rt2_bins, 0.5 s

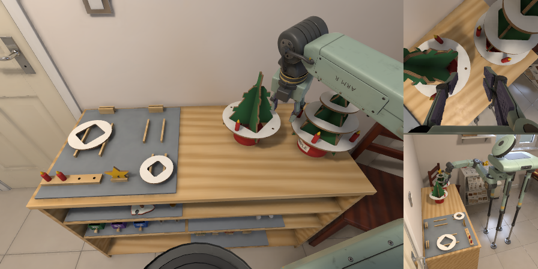R 698 -286 220, 26 -24 -93, -69 -73 0, 54. Base. Head -3 46. Camera 236 -4 596, 70 -3 -72, -5 -100 0

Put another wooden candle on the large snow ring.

0 92 213 127 120 121 159 182 128 128 128 128 128
